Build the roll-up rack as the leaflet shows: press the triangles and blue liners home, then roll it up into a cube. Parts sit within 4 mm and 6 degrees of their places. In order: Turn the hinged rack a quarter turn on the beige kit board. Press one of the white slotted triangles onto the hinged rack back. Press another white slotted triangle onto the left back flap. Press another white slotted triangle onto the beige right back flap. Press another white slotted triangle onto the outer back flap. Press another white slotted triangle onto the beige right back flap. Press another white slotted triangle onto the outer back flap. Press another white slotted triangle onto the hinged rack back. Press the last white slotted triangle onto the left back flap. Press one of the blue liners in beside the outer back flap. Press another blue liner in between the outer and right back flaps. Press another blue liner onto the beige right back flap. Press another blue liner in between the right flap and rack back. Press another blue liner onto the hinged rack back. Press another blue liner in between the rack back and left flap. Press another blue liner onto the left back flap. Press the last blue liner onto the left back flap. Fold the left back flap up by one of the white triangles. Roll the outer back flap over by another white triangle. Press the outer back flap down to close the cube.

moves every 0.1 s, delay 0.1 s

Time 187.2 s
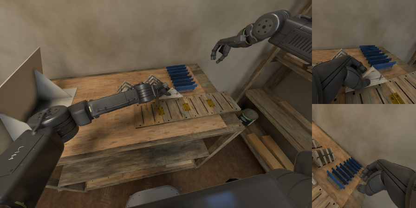C549 R570572378484599504468491594017t513525605i520554606m505554606r491534556l482532550e615539287 L518611364571570513519500402007t513471604i520452605m506452605r492465547l482465543e426578297 E489550

L499509497
L499508497
L499507498501499500500
L499506499
L500505499
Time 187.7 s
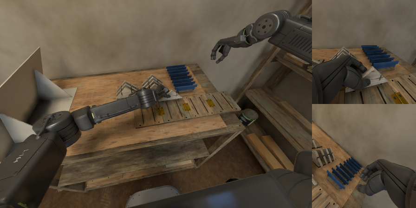C549 R570572378484599504468491594017t513525605i520554606m505554606r491534556l482532550e615539287 L518615364570569519523503403007t513471604i520452605m506452605r492465547l482465543e427583295 E489550

L500505499
L499505498
L499505498
hold
L499501499
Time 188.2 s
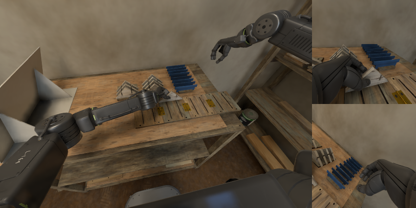C549 R570572378484599504468491594017t513525605i520554606m505554606r491534556l482532550e615539287 L518618364570569519523503403007t513471604i520452605m506452605r492465547l482465543e427585295 E489550

hold
hold
hold
Lt503478490i498510496m499512494l500500501
L500501499t506463478i496518492m498519489r499500501
L500504499t508456467i495523487m498524484r499500500
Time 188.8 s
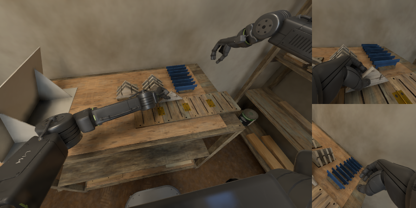C549 R570572378484599504468491594017t513525605i520554606m505554606r491534556l482532550e615539287 L518618364570569519523503403006t513471604i520452605m506452605r492465547l482465543e427585295 E489550

L500507499r500499500
L499510499m498524484r500499499l500500499
L498513498t507458468i494524487
L500513499i494525486
L501512500
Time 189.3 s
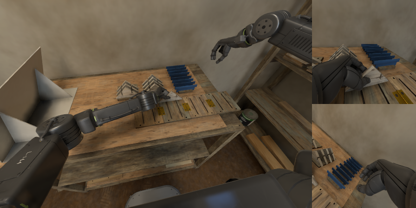C549 R570572379484599504468491594017t513525605i520554606m505554606r491534556l482532550e615540288 L518619365571568519523504403004t515469603i521452605m505452605r491464547l481465543e428586295 E489550

L501510501
R500500501 L500510502
hold
hold
hold
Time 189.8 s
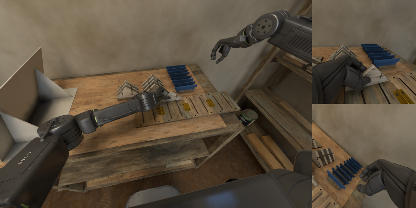C549 R570572379484599504468491594017t513525605i520554606m505554606r491534556l482532550e616540289 L518619365571568519522504403004t516469603i521452605m505452605r491464547l481465543e428586295 E489550

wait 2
L500505501e502498502
L500501501t503465478i495520490m499519489e501495503
L500501501t500487495i498507498m500507497
L500501501t501500500i500499500m500499500
Lt501501500i500498500
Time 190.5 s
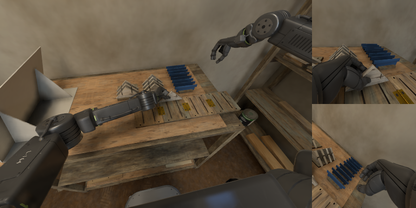C549 R570572379484599504468491594017t513525605i520554606m505554606r491534556l482532550e615539288 L518619365570568519523504403005t516470603i521452605m505452605r491464547l481465543e428585295 E489550

Lt501500499i500497500m500498500
Lt500500499i500497500m500497500
Lt500501499i500496500m500496500
Lt500501499
L499498499
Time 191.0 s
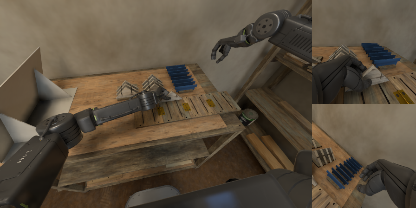C549 R570572378484599504468491594017t513525605i520554606m505554606r491534556l482532550e615539287 L518619365570569519523503403013t516474603i520448605m505449605r491464547l481465543e428585295 E489550

L499491499
L499481499
L498466499
L494455500500500501500e493472509
L480454506499500505500
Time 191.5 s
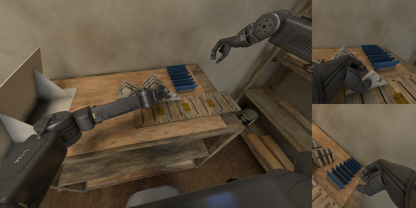C549 R570572378484599504468491594017t513525605i520554606m505554606r491534556l482532550e615539287 L518614365570569519523503403015t516475603i521446605m505447605r491464547l481465543e427582296 E489550

L465462512497501510500t499500501r500500501l500500501
L451475517496501514500t498500501m500499500r500502503l501502502
L444486520495501517500t497501501r500502506l501502505
L440493521495501517500r500501504l500501503
L439495522495502518500t498500501r500500502l500500502e486472499
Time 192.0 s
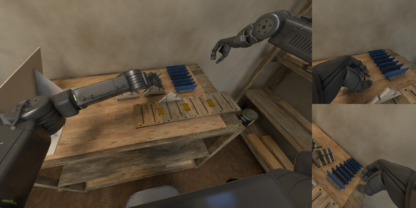C549 R570572378484599504468491594017t513525605i520554606m505554606r491534556l482532550e615539287 L504601370560579516522503403016t515475604i521446605m505446605r492466550l482467545e419568298 E489550

L439496522495502518500t499500501r500500502l500500501e488474498
L439496522495501518500e492476499
L439497521495501518500l500500501
L439497521496501518500r500500502l500500501
L442500520496501517500l501500501
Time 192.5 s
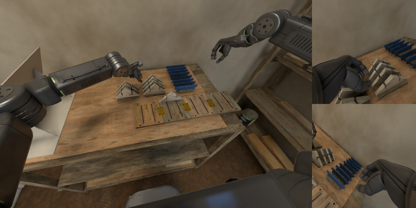C549 R570572378484599504468491594017t513525605i520554606m505554606r491534556l482532550e616539287 L478600380538592508520501402016t513475605i521446605m505446605r492466554l482467548e414557297 E489550

L447505519496501516500l501500501
L462510513497501512500l501500501
L476514508l500500501
L489511503499500504500
L495506500
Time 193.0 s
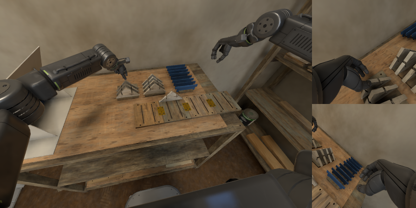C549 R570571378484599504468491594017t513525605i520554606m505554606r491534556l482532550e616539287 L458602387519598503518500402016t513475605i521446605m505446605r492466555l482467549e414555297 E489550

hold
hold
hold
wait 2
L500507498501500500500
L501515498
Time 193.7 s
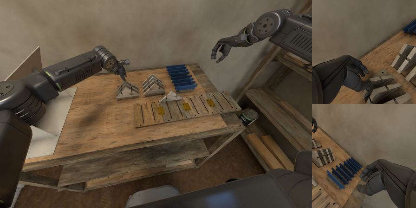C549 R570571378484599504468491594017t513525605i520554606m505554606r491534556l482532550e616539287 L457604388517598503518499402016t513475605i521446605m505446605r492466555l482467550e415556297 E489550

L500521498
L500521498e504509501
L500514498e503506500
L500507498e503502501
hold
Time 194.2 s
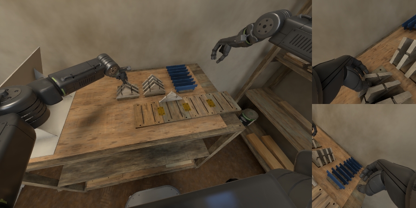C549 R570572378484599504468491594017t513525605i520554606m505554606r491534556l482532550e616540287 L457612387517598503518500402016t513475605i521446605m505446605r492466555l482467550e415559297 E489550

Lt500497500i499502500m500502500
Lt500495500i499504500m500504500
Lt500495500i500504500
Lt500495500i500505500m500504500
Lt500498500i500505500m500504500
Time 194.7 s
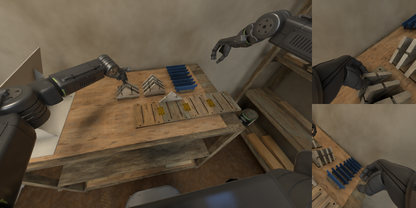C549 R570572378484599504468491594017t513525605i520554606m505554606r491534556l482532550e616539287 L457612387517598503518500402009t513472605i520450605m505449605r492466555l482467550e415559297 E489550

Li500501500m500499500
Lt500493498i499502499m500501499
Lt501488496i499503498m500503498r500500498l500500498
L499498499t501486495i499505498m500505498l501500498
L499491498t501488496i499506498r500500498
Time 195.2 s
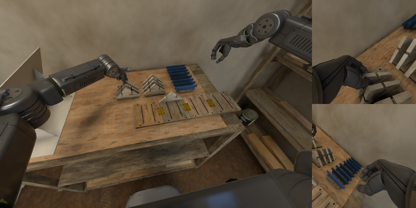C549 R570572378484599504468491594017t513525605i520554606m505554606r491534556l482532550e616539287 L457612387517598503518500402007t513470605i520450605m505450605r492466554l482467549e415559297 E489550

L499482498i499507498m499506498r500500498l501499498
L499467498r500500498
L501454497r500500498l500500498
L507449491
L516452482t501488496r500500498l500500498e497474499
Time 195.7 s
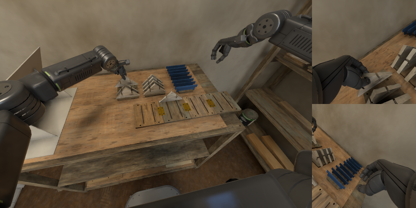C549 R570572378484599504468491594017t513525605i520554606m505554606r491534556l482532550e616539287 L457601387517598503518500402006t513470604i520451605m505450605r492466552l482466546e414555297 E489550

L528467470e495478497
L537482461
L544494455r500499498l500499498
L546499453
L546501453e507494503
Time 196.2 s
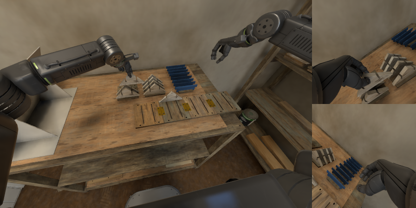C549 R570572378484599504468491594017t513525605i520554606m505554606r491534556l482532550e616539287 L471590374517599504518501402006t513470604i520451605m505450605r492465549l482466544e412547296 E489550

L544503455500499499500r500499498e512488505
L535512464e512490505
L524523475
L512530486
L505532493
